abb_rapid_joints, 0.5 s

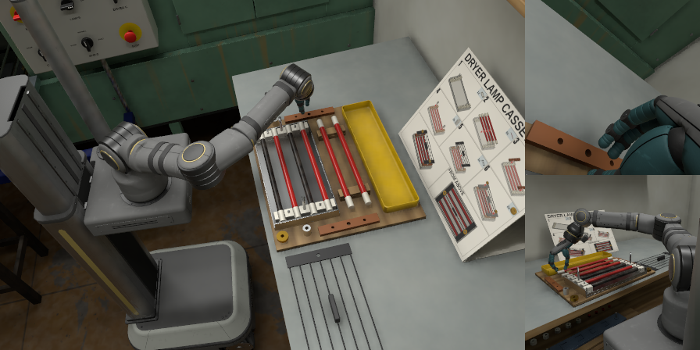R joints 42 79 94 88 -62 61 -29, 532 160 86, 1 -1 -100, 31 95 0, 21, tips 13 23 105, 20 57 105, 5 56 105. Torso joints 521. Base. Camera 460 -816 1009, -6 63 -78, 99 -8 -13
MoveAbsJ [42.0,79.0,93.9,87.7,-62.4,61.2,-29.4], vmax, fine, tool0;
g_MoveTo 20.6;
Set_thumb [12.7,23.3,104.5];
Set_index [19.7,56.7,105.2];
Set_middle [5.2,56.2,105.4];
Set_torso [520.8];
Set_base [0.0,0.0,0.0];

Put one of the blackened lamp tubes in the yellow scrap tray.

MoveAbsJ [84.6,62.8,99.2,126.9,-72.4,44.7,16.3], vmax, fine, tool0;
g_MoveTo 21.3;
Set_thumb [12.6,22.7,104.5];
Set_index [19.7,56.5,105.2];
Set_middle [5.2,56.7,105.5];
Set_base [0.2,-0.1,0.0];
